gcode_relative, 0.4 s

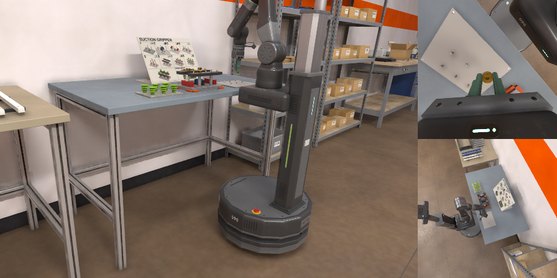R 332 -56 948, 0 -1 -100, -75 66 -1, 23. Base. Camera -880 1415 1153, 66 -68 -33, -70 -71 5

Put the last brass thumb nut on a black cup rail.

G91 G1 X5.7 Y65.8 Z20.3 A0.1 B0.0 C33.0 S0.0
